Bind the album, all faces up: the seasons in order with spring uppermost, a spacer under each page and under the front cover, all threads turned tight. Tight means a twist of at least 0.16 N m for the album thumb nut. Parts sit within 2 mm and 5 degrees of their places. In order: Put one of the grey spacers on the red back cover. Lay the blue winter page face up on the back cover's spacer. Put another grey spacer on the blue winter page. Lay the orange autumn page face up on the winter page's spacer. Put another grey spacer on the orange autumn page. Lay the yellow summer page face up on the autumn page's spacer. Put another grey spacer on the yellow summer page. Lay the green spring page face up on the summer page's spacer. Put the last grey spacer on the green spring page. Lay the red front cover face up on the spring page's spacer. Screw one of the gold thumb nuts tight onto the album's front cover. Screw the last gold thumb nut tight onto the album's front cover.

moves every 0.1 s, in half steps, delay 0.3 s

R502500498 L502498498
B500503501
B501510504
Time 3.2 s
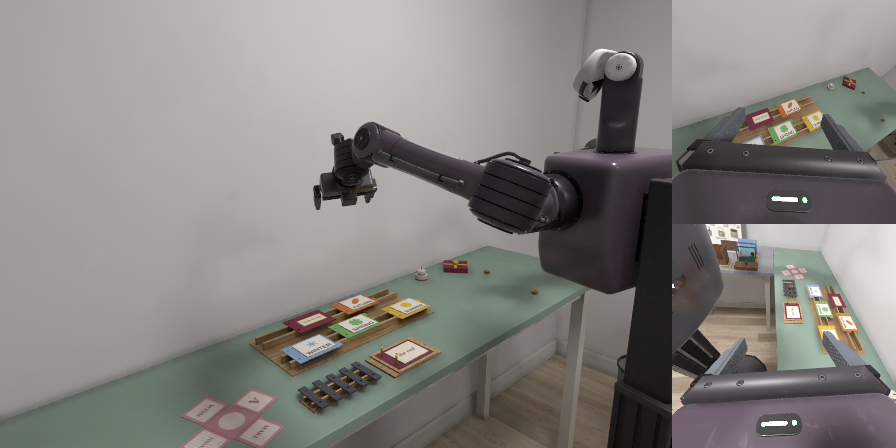C515 R632580567427552455439483578110e752566574 L501559528492556583599492515110e559534414

B501519508
R495498495 B502529512
B502538516
B503545519
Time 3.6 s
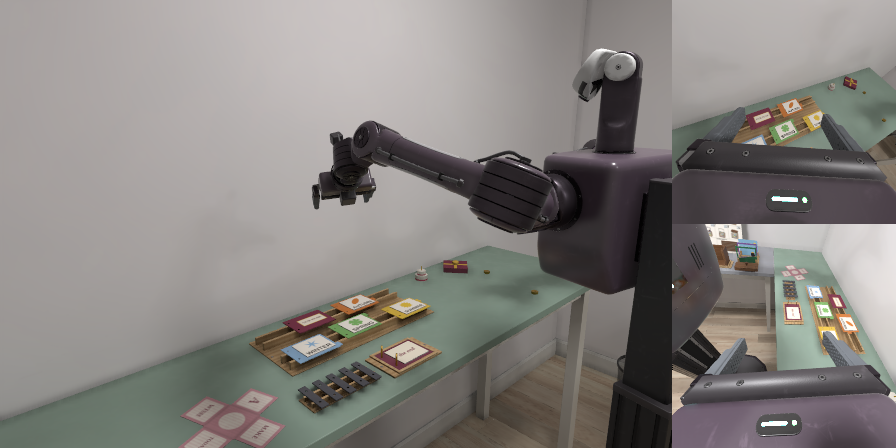C515 R630580566427551454439483577110e750566574 L499558526491556582598493516110e558534413

B503551521
B503555523
B503557524
B503557524
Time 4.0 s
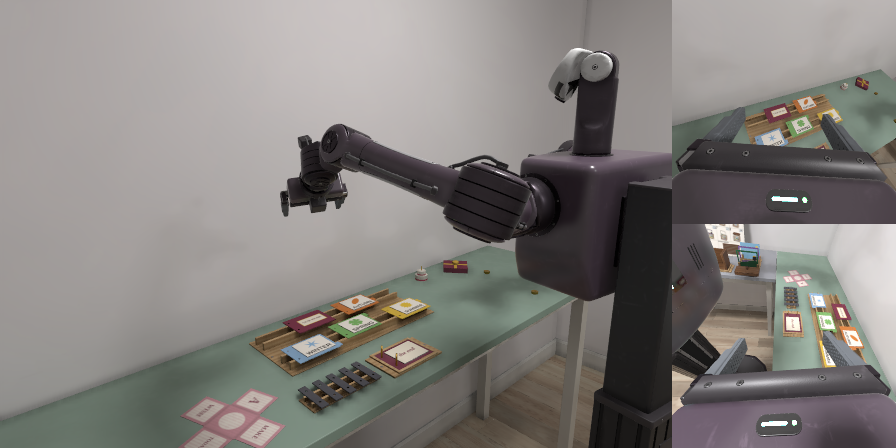C515 R605580556431552450434483573110e724566571 L477559508486556582597492522110e543534398

B502556524
B502554523
B503550522
B503545519
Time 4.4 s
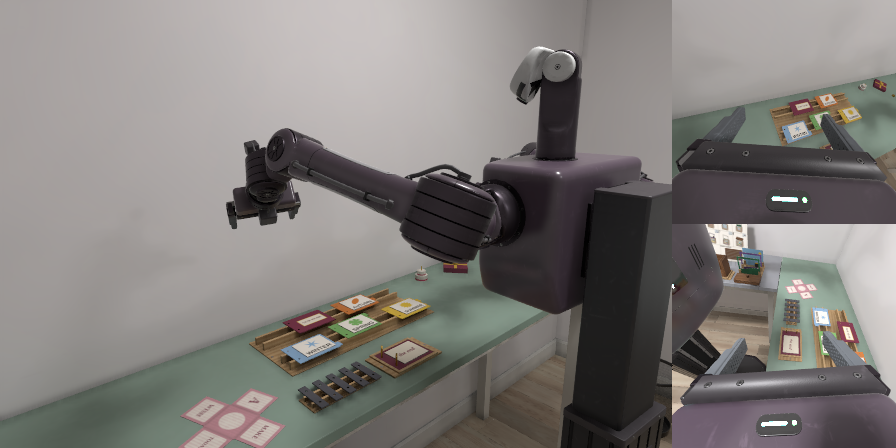C515 R580580544434552445430483569110e702566568 L455559487481556581596492528110e531534385

B502538516
B502530512
B501521509
B501511505
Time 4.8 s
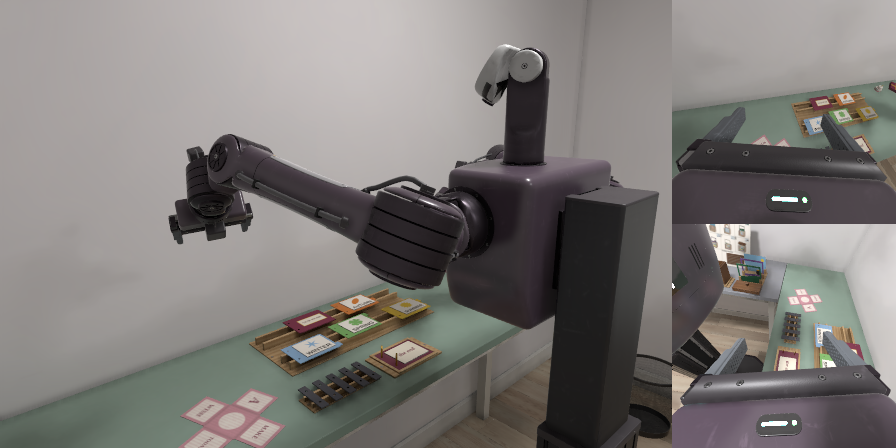C515 R556580530438552441425483564110e676566562 L436559466476556579594492534110e518534368

hold
hold
hold
hold
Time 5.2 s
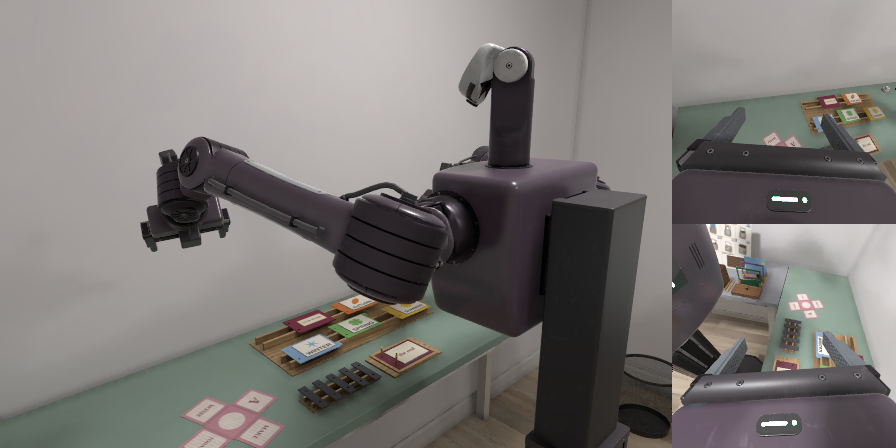C515 R548580524439552440424483562110e665566558 L429559457474556579593492536110e512534360

hold
hold
hold
hold
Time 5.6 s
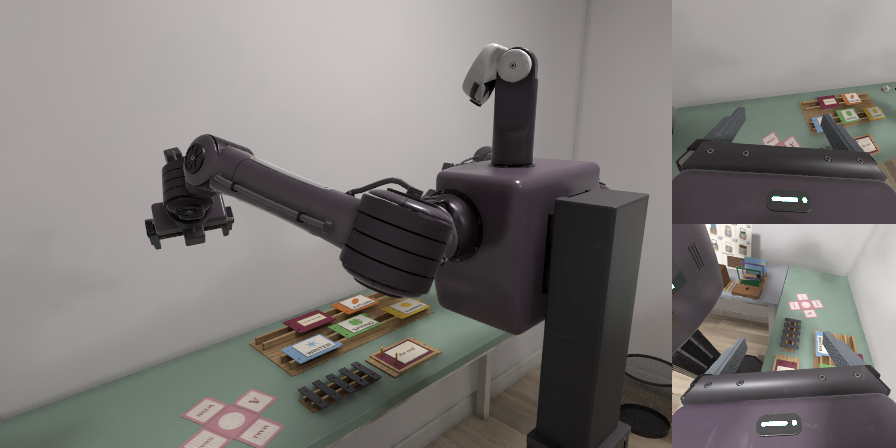C515 R549580526439551440424483563110e665566558 L430558459474556579593492536110e512534360

hold
R491520492501502496495
R475542483503506492500
R458560474504508489500
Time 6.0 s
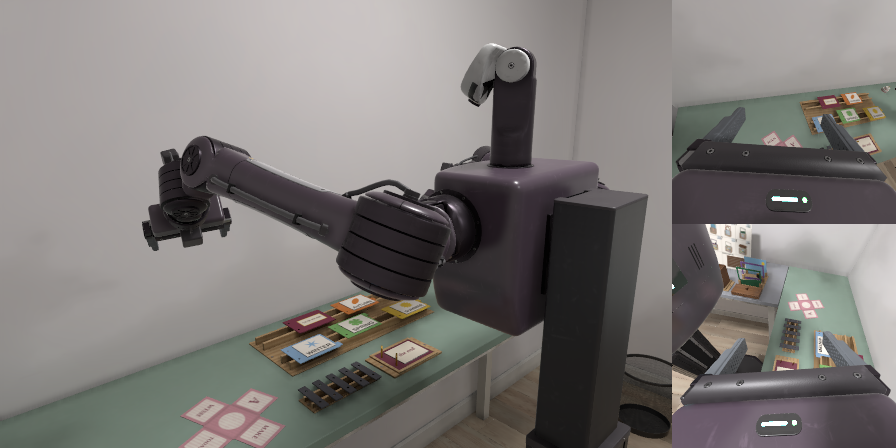C515 R549580525439552440424483562110e665566558 L430559458474556579593492536110e512534360

R450576471505508485500
R447584468507510485500
R447584468507512485500
R449582466507512485500
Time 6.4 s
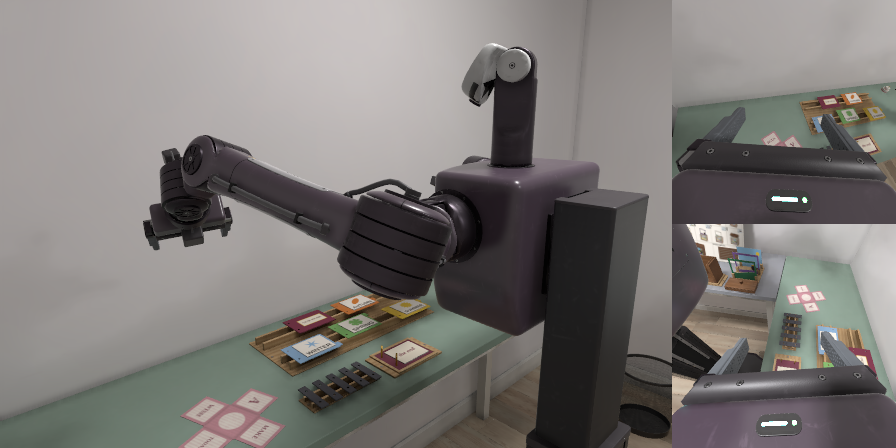C515 R540593520441558444426488566105e651578564 L430559458474556579593492536110e512534360

R449582468507510483500
R447584468507510483500
R447584468505512485500
R450584471504512487500
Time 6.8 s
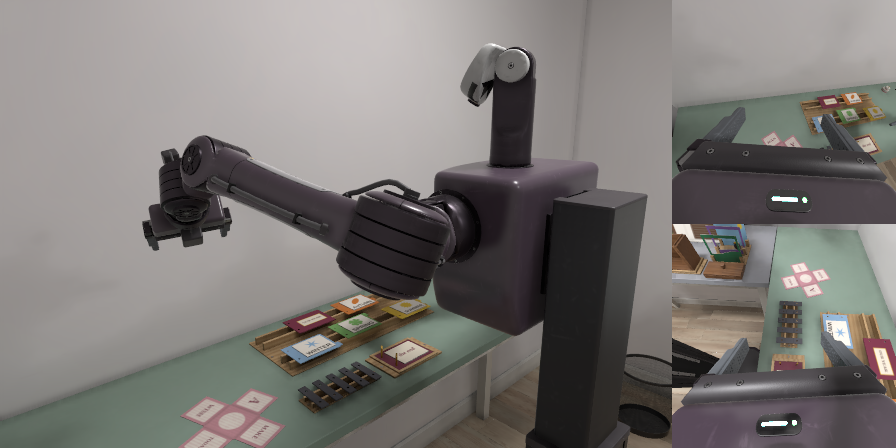C515 R529609514444566451429493570105e637587565 L430559458474556579593492536110e512534360

R454588473506510487500
R465592479504508489500
R476592485501506492500
R489580492501504496500
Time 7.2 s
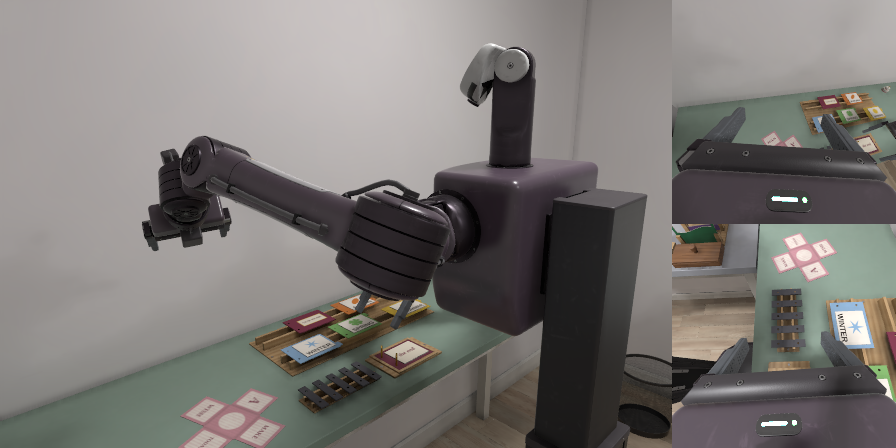C515 R515631506450576459435498576105e617598561 L429559458474556579593492536110e512534360

R498560498
R502534500
R504512503
hold
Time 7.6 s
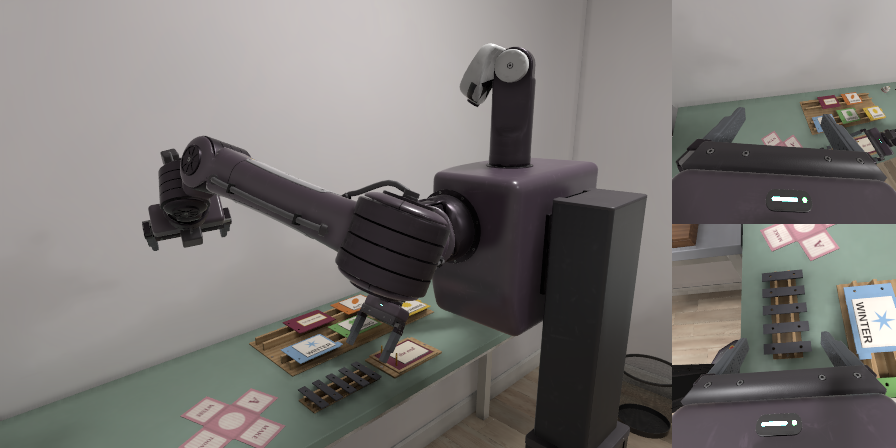C515 R512648504452578460437500577105e614602558 L429559458474556579593492536110e512534360

R502498500
hold
hold
hold
hold
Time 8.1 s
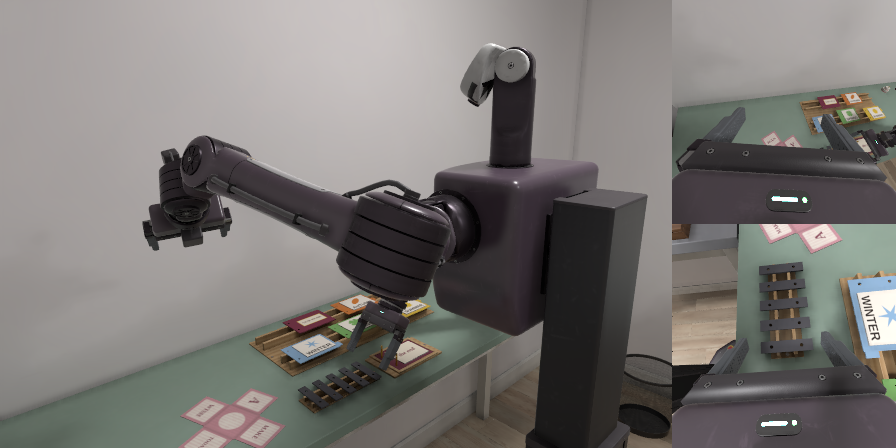C515 R512651504452578461437500578105e615604556 L430559458474556579593492536110e512534360

R504498499
hold
R504498501
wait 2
R500516500
R498532500
R498534500
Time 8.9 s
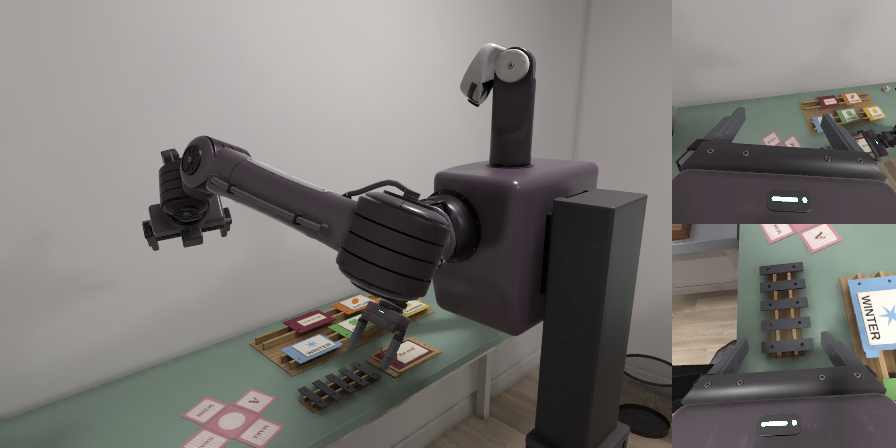C515 R512650504452578461437500578105e616604557 L430559458474556579593492536110e512534360

R500528500
R502516500
hold
hold
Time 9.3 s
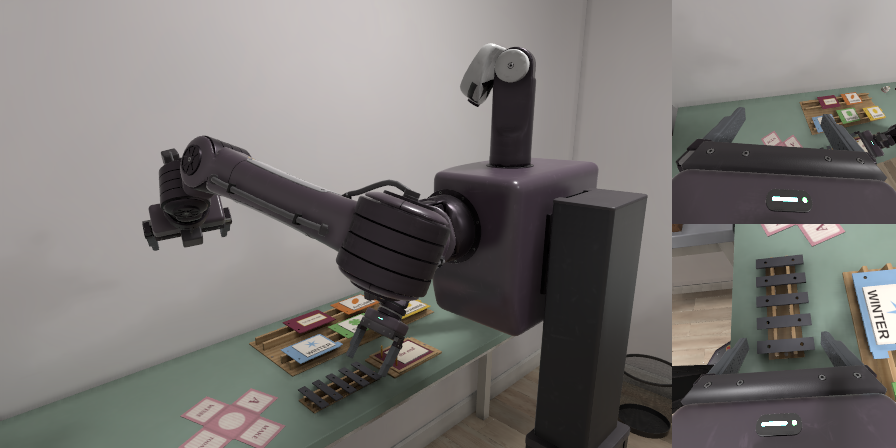C515 R511656504452578461437500578105e616605555 L430559458474556579593492536110e512534360

R502498500502500500481
hold
R502498498
hold
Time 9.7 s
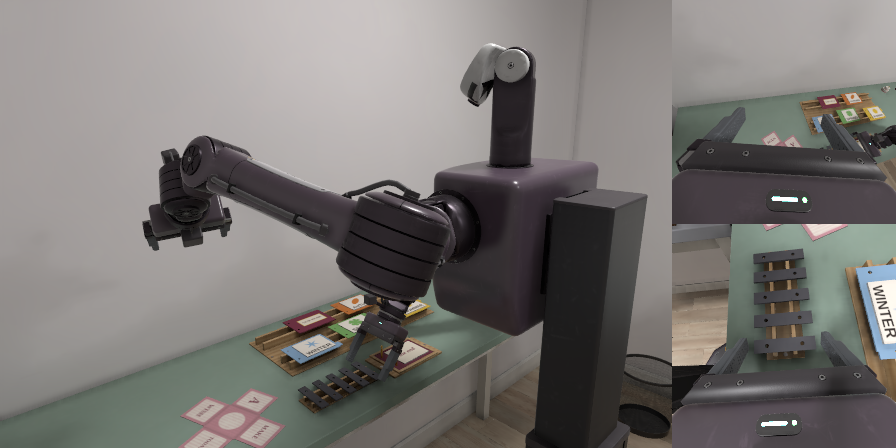C515 R511658504452578461437500578105e616605555 L430559458474556579593492536110e512534360

hold
hold
R502494500
R502474500500500500496
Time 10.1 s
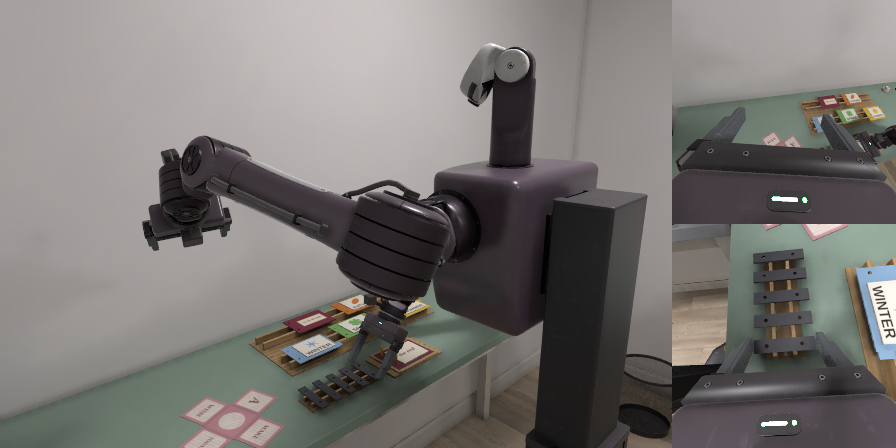C515 R511658504452578461437500578090e616605555 L430559458474556579593492536110e512534360

R504452501
R516450511503500496500
R532458524508500491500e499482516
R553478542513500484500
R568496553516500481500e513462531
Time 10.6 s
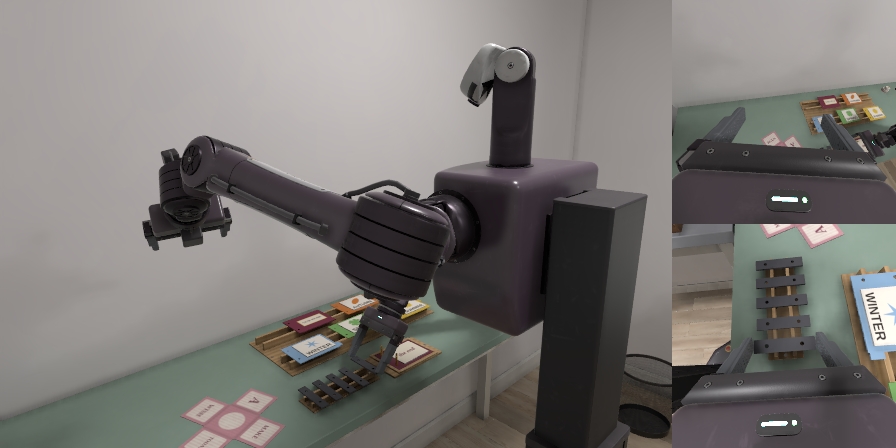C515 R511653504452578461437500578089e615604556 L430559458474556579593492536110e512534360

R559508545513500484500e512458533
R541514532508500487500e509474520
R522512514e503490507
R506506503502500498500
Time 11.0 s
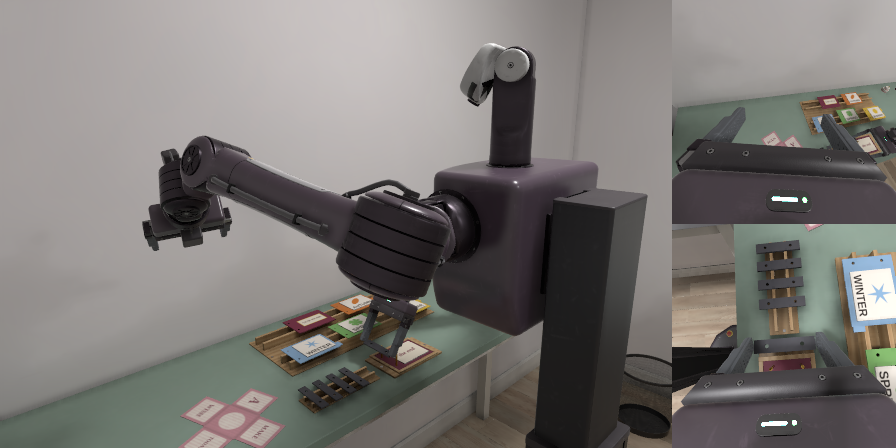C515 R523648514461587470437499578089e618596563 L430559458474556579593492536110e512534360

hold
R502500498
hold
hold
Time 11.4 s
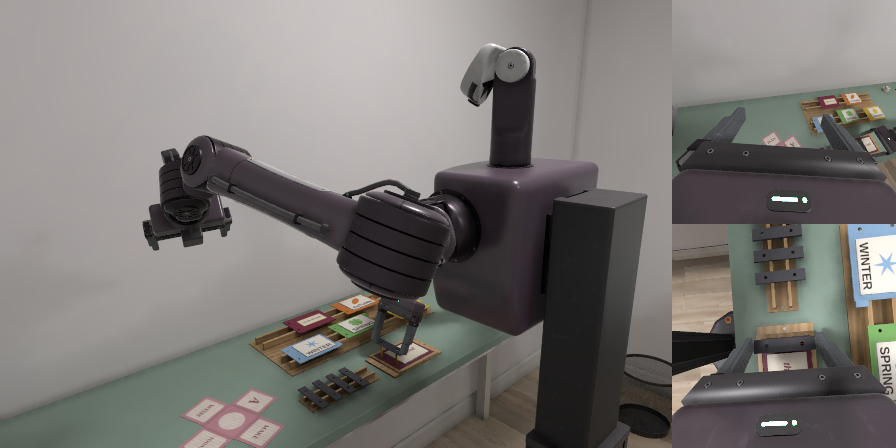C515 R527650517465589472437500578089e619594564 L430559458474556579593492536110e512534360

hold
R502504500
R502508500
R504510499
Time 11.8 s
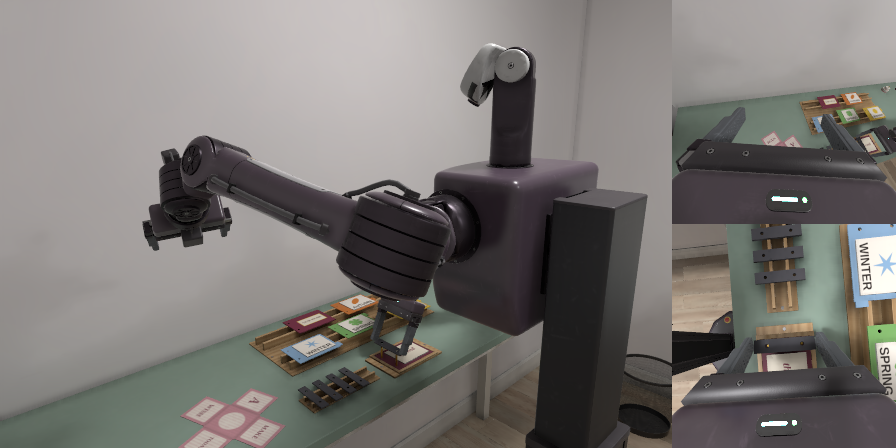C515 R527650517465589472437500578089e619594564 L430559458474556579593492536110e512534360

R504510499
R502508500
R500508500
R502508500
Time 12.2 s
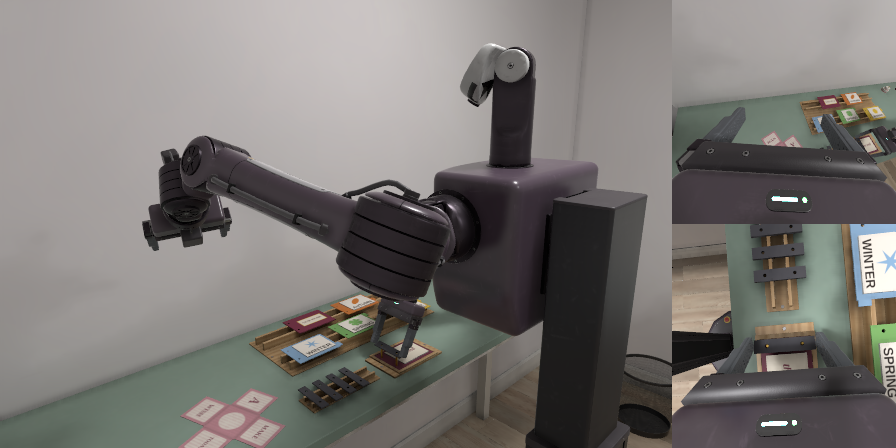C515 R527652517465589472437500578089e619595563 L430559458474556579593492536110e512534360

R508506503
R508504503497500504500
R504502501492500509500
R502504500490500512500
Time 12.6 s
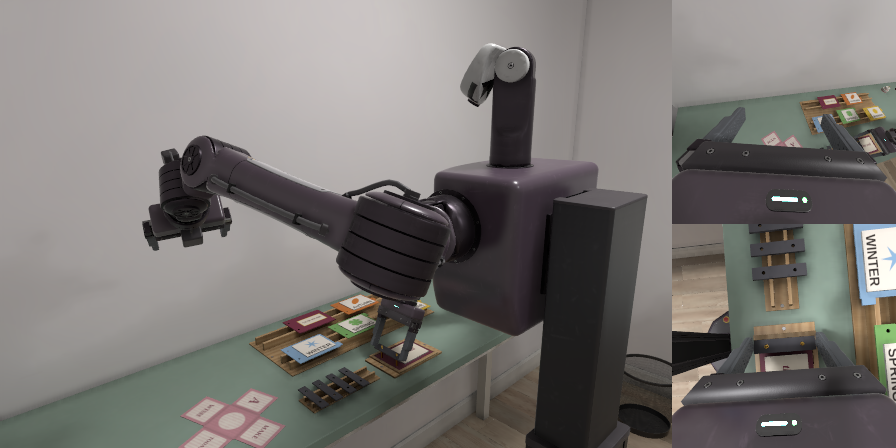C515 R527654517465589472437500578089e619596563 L430559458474556579593492536110e512534360

R502504498487500514500
R502506498487500514500
R500508498489500514500
R500508498492500513500
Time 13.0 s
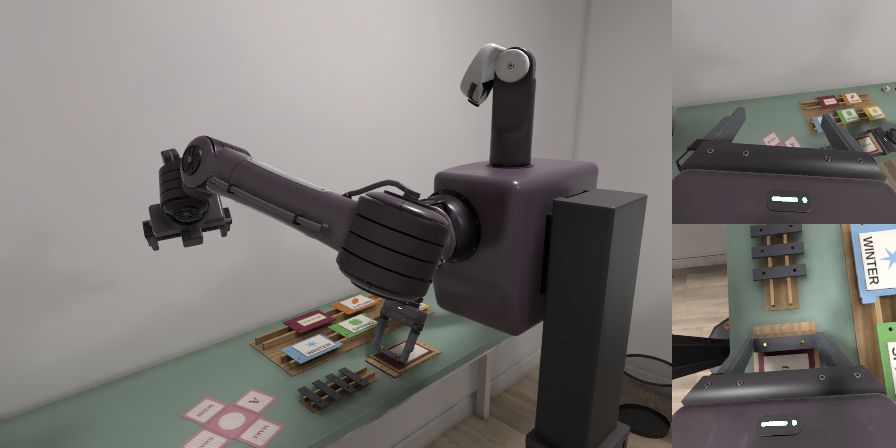C515 R527655517459585467437500578089e625596562 L430559458474556579593492536110e512534360

R502508500
R502508500
R502508500
R502508498
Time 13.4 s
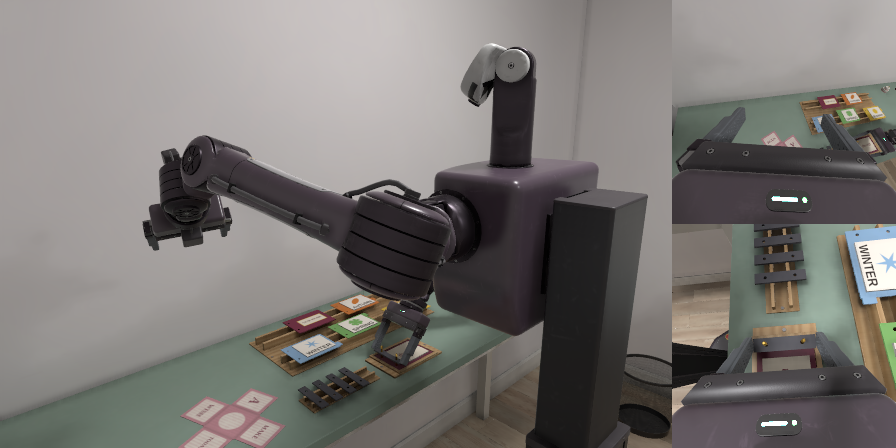C515 R527657517452578461437500578089e633597560 L430559458474556579593492536110e512534360

hold
hold
hold
R502500500500500500510
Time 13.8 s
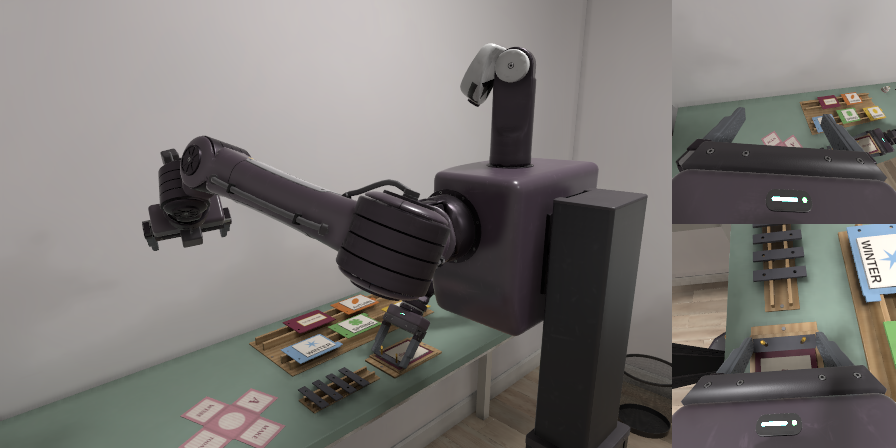C515 R527659517452578461437500578089e633597560 L429559458474556579593492536110e512534360

hold
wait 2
R502498498500500500506
R502482498
R502456498
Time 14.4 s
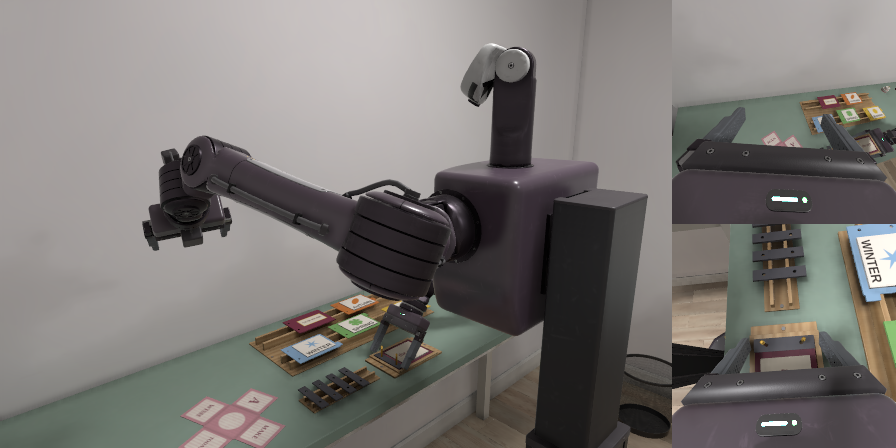C515 R527659517452578461437500578099e633597560 L430559458474556579593492536110e512534360

R487448502
R467456502500500502500
R438472505
R411488506498500502500
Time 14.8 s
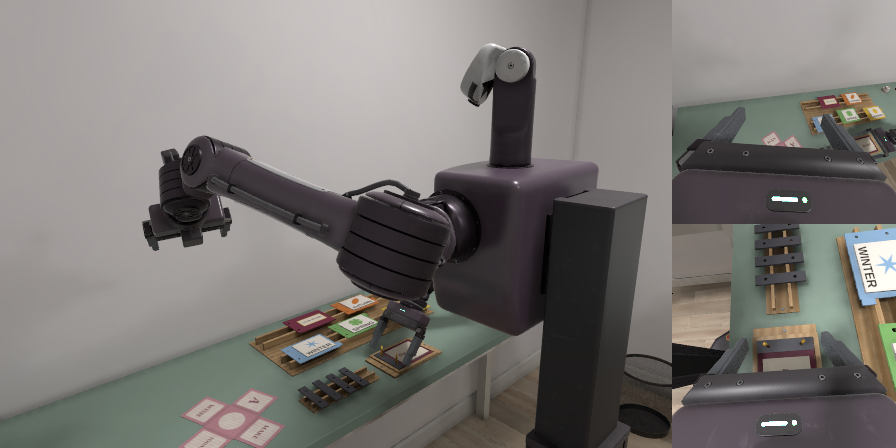C515 R526653517452579461437500578105e631596561 L430559458474556579593492536110e512534360

R397496506497500504500
R393498505497500504500
R393496505497500504500
R395496505
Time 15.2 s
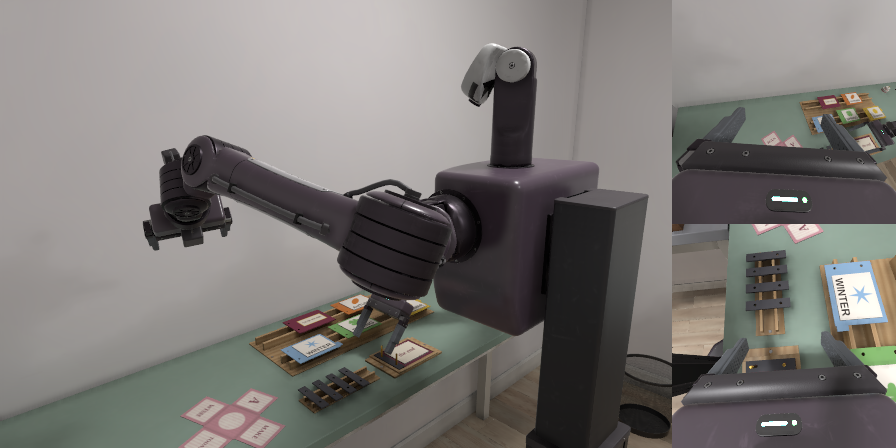C515 R510648518451577460437500578105e614597562 L430559458474556579593492536110e512534360

R397498508499502504500
R397496508499502504500
R411496506497500504500
R430498504
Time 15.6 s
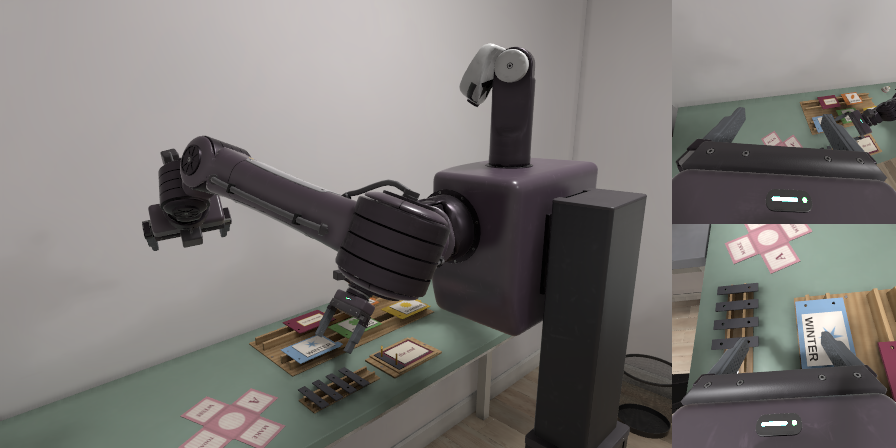C515 R486648520449576459437500577105e592595558 L430559458474556579593492536110e512534360

R461498503
R485496503
R500498502
hold
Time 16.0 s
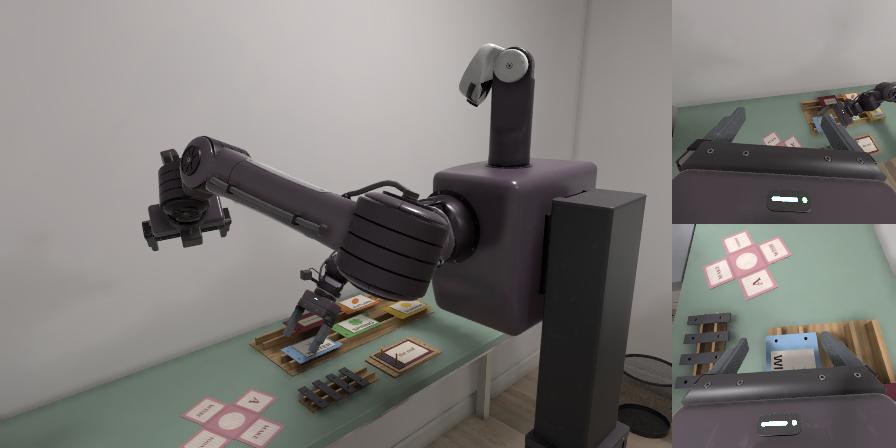C515 R468648521448574457437501577105e579591553 L429559458474556579593492536110e512534360

hold
hold
R502516498
R502534498
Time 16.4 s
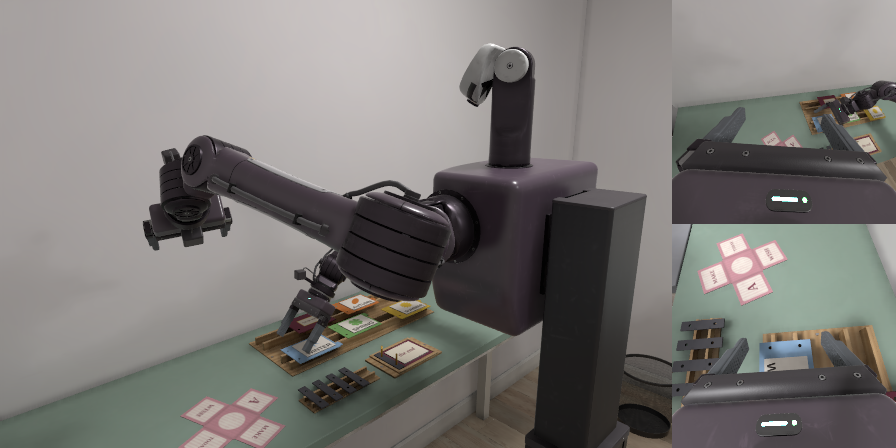C515 R466648521448574458437500578105e577590552 L430559458474556579593492536110e512534360

R503536496
R504528499
R504514499
hold
